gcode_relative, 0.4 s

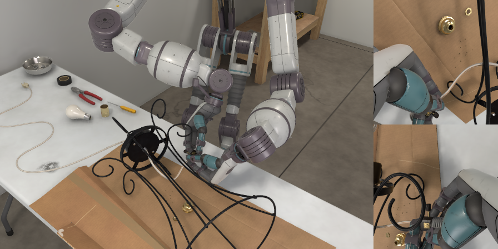R 666 141 831, 84 30 -45, -20 -61 -77, 20, tips 22 36 153, 30 77 154, 6 77 154. L 715 145 827, -24 -95 -18, -19 -13 97, 0, tips 22 -48 155, 25 -68 156, 9 -56 79. Camera 1541 467 1667, -73 -30 -61, -38 92 0

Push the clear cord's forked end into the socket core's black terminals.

T1 G91 G1 X1.0 Y-0.4 Z-0.1 A0.0 B0.0 C0.0 S5.3
T2 G91 G1 X-2.2 Y0.4 Z0.1
